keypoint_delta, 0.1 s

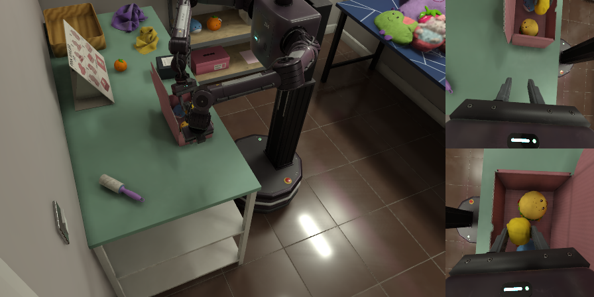R -113 1134 1266, 21 93 -31, -84 0 -54, 48. L -61 1024 952, -8 91 40, 91 -9 40, 34. Base. Camera 2015, 3 75 66, 100 -4 0

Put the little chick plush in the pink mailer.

R500500500495500497503500503 L499500500501501500501501500 B500500500
